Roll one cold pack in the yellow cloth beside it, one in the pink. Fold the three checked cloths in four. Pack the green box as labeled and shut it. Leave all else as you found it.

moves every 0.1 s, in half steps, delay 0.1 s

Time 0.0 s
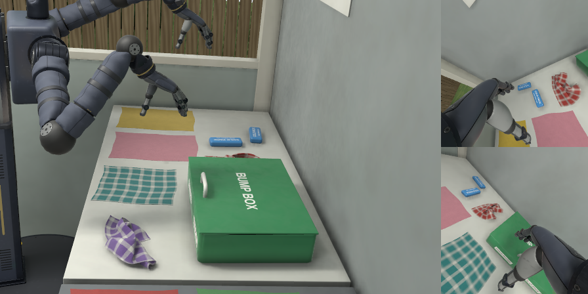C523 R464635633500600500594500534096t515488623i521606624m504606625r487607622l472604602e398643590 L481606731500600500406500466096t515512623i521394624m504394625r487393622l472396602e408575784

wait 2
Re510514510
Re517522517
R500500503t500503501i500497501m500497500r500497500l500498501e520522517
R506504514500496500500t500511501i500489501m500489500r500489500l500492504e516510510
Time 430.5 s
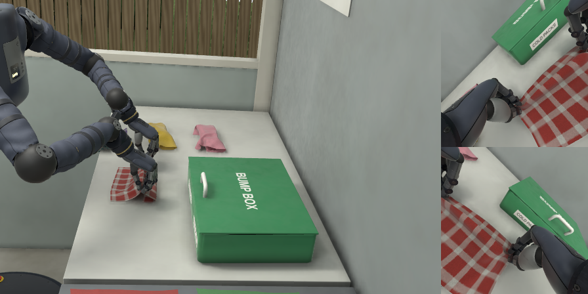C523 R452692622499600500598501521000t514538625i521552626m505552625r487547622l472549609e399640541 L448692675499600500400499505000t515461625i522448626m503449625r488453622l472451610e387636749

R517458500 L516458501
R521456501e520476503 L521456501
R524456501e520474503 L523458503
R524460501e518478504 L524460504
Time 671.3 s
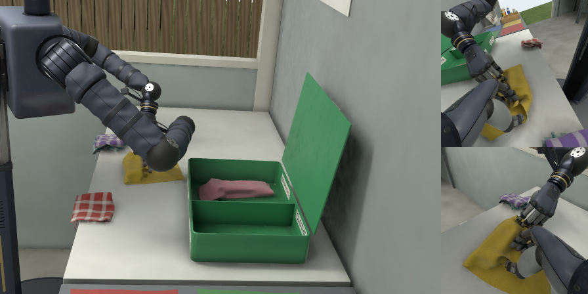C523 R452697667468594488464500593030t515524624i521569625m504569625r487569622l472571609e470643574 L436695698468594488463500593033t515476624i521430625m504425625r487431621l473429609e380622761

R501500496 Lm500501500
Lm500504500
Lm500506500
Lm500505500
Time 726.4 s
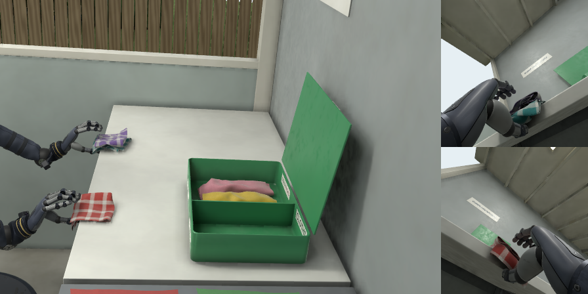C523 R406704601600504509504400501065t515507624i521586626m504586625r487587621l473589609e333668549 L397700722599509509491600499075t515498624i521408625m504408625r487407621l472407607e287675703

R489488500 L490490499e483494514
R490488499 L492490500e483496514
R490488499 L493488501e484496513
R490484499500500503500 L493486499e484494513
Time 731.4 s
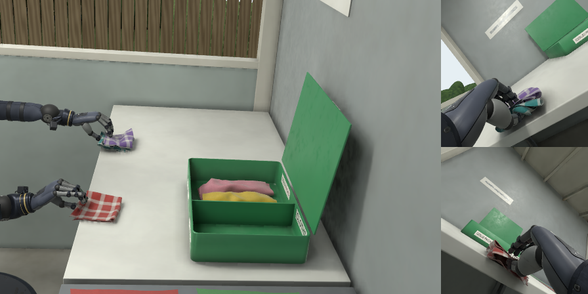C523 R410697602592538509538407503009t515530624i521552625m504555625r487559621l472590609e333659533 L405696723567574506426567493016t516471625i521440626m504441626r488438621l473444609e276670715

Rt500504500i500496499m500495500r500495500 L497502500t499494500i500506500m500506500r500504500l500505500
Rt500504500i500497499m500495500r500495500 L496502499t500494500i500507500m500506500r500504500l500505500
Rt500504500m500495500r500495500 Lt500494499i500507499m500506499r500504500
R497500500t500505500r500495500 L500498500t500492499i500508498m500507499r500504500
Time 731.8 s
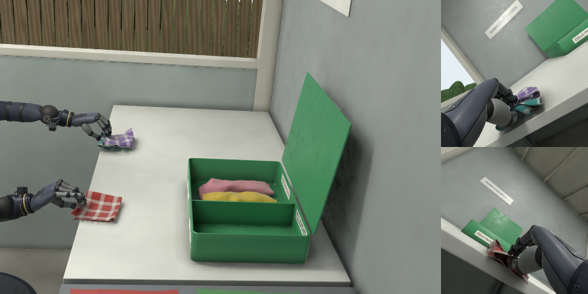C523 R410698602592538509538407503001t515533625i521548625m504549626r487553622l472590609e332659533 L404697723567574506426567493006t515468625i521446627m504447626r488442621l472450609e275670714

R493500499t500506499r500495500 Lt500495499i500504499m500502499r500507500
R490500499t500503500i500499500r500496500 Lt501489497i499506498m500503498r500509500
R492500500t501509498i499496499m500496498 Lt501482495i499510497m500505497
R492500500t501515495i499492497m500495497 Lt502476492i499513495m501508496
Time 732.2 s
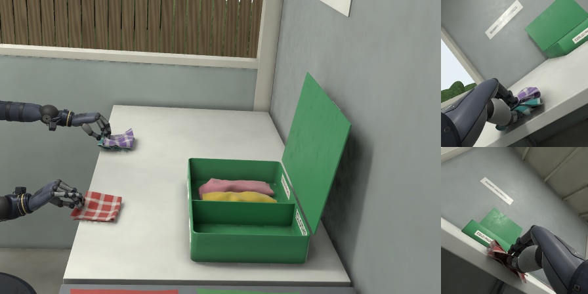C523 R409698601592538509538407504000t515534625i522550626m504548626r487548622l472590609e332659533 L404697723567574506426567493005t515468625i521448626m504448626r487450622l473451609e275670714

R492500500t502520492i498488495m500494496 Li499513495
R492500500 Lm501507497
R492500500i499490496
R492500497
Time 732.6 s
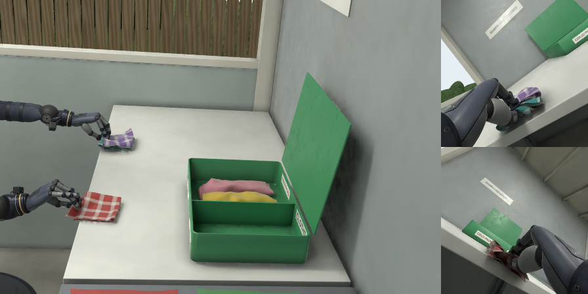C523 R407698601592538509538407504000t514533625i520548625m503547625r488547622l472590609e331659533 L404696723567574506426567493003t515468626i522450625m504449626r487451622l473451609e275670715

R493500499t502521493 Lt502475492
hold
Li498512496
Lm500507496
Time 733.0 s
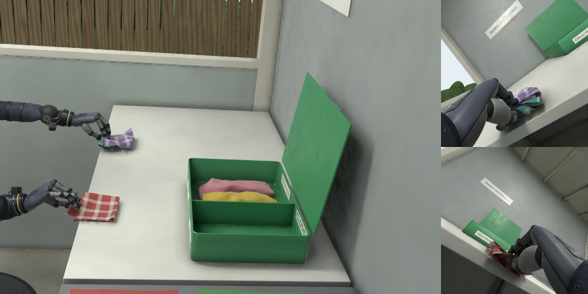C523 R406698601592538509538407503000t515534625i521548625m503546625r488547622l472590609e330658533 L404696723567574506426567493003t515468626i522450626m504449626r487451622l473451609e275670715

hold
hold
hold
hold
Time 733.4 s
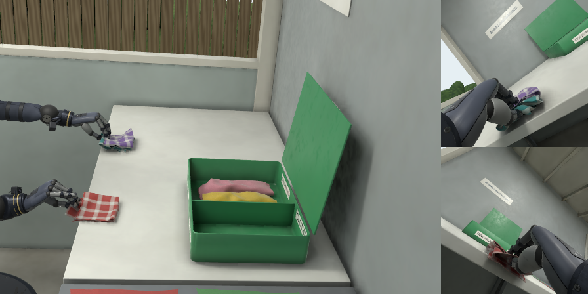C523 R406698601592538509538407503000t515534625i521548625m503547625r488547622l472590609e330658533 L404696723567574506426567493003t515467626i522448626m503449626r487451622l473451609e275670715

hold
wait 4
R497500500 L494504500500500497500
R496500499500500497500 L487508499501500490500
R493500499 L482508499501500484500
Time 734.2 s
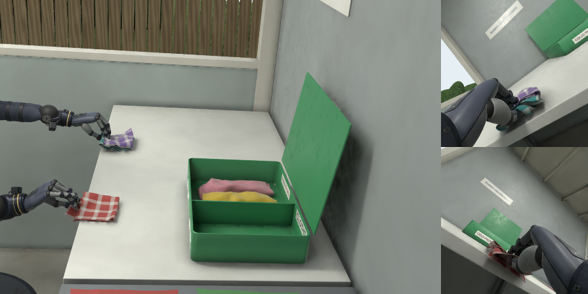C523 R406698601592538509538407503000t515534625i521548625m503547625r488547622l472590609e330658533 L404697723567574506427568493003t515467626i522448626m503449626r487451622l473451609e275670714

R492502500500500497500 L479506499501500479500
R492502500501500496500 L479504499501500476500
R493502499500500494500 L479504499501500476500
R493500499 L480504497503500477500
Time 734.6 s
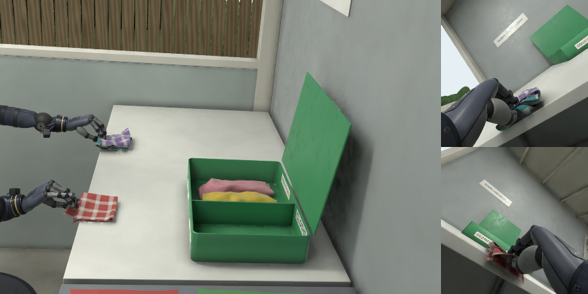C523 R404698601593535509535406503000t515534625i521548625m503546625r488547622l472590609e330659533 L400698723577563507437578494003t515467626i522448626m503449626r487451622l473451609e271669712

R492502500500500497500 L480504497503500477500
R492502500501500496500 L480504497500500477500
R493502499 L482504499501500479500
R496500499500500497500 L486504500503500483500
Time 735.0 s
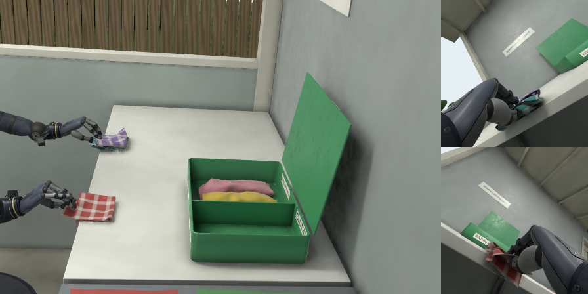C523 R402698601594532509532405503000t515534625i521549625m503546625r488547622l472590609e329660534 L396698722587549508451587495003t516467626i522448626m503449626r487451622l473451609e269669710

R497500500 L490502499501500487500
hold
hold
L500500500
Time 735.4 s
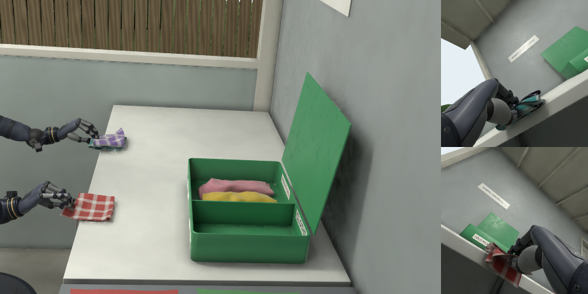C523 R402698601595531509531405503000t515534625i521549625m503546625r488547622l472590609e329660534 L394698722591541509460591496003t516466626i522448626m503449626r487451622l473451609e269669709

hold
hold
hold
hold
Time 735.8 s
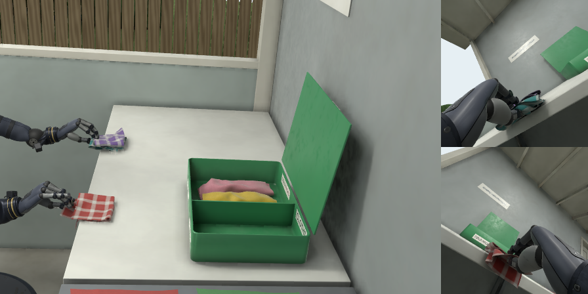C523 R402698601595531509531405503000t515534625i521549625m503546625r488547622l472590609e329660534 L394698722591541509460591496003t516466626i522448626m503449626r487451622l473451609e269669709

hold
R499502499500500497500t501518494i499492497m501497499r500502501 L500500500500500497500t501478492i498512495m501506497r500501500l499499500
R497504500500500494500t500503499i500508502m500513503r498513503l500502499 L500500500500500494500t500494498i499497501m500491501r499489502l496488503
R497506500501500493500t500478501i500533503m499532503r496536503l500504498 L500502500500500492500t499519500i500473502m500471501r499470502l497469502
R499504501501500493500t500464500i501542501m500541501r497545500l500507497 L500504500500500492500t500533499i499465500m501461499r500461500l499461499
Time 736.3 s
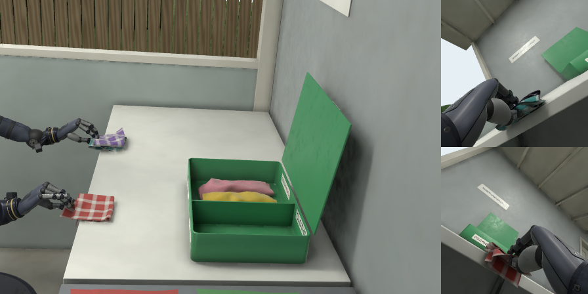C523 R401699601595529509529404503000t515534625i522549625m503549626r487550623l472590609e329660535 L394698722592539509461592496004t515466625i521446627m503447627r487449623l471448610e270669709

R500504500501500493500t500465500i499538500m501537498r501535498 L501502499501500493500t500535499i499468498r500468498
R500504500501500493500i499522496r502513498 L503502500501500493500t500520499i499480497m501482498r502482497l501485496
R500504500500500494500i499510497r502506498l501503499 L501502501501500493500t500507499i500491498r501492498l503492497
R499504501500500494500r501504499l500503499 L500504500501500493500l502495498
